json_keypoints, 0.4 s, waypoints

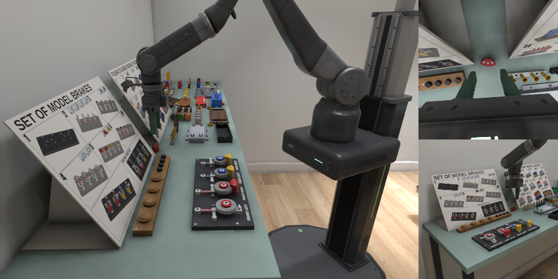R 611 -252 86, 0 0 -100, -47 -88 0, 45. Base. Camera 825 612 405, -40 -83 -38, -90 43 0
{"arm": {"points": [610.4, -251.5, 206.3, 625.8, -223.2, 86.3, 595.5, -280.1, 86.3]}, "base": [0.0, 0.0, 0.000]}

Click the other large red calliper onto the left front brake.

{"arm": {"points": [609.5, -249.7, 136.8, 625.2, -221.6, 16.8, 593.9, -278.0, 16.8]}, "base": [0.1, 0.0, 0.000]}
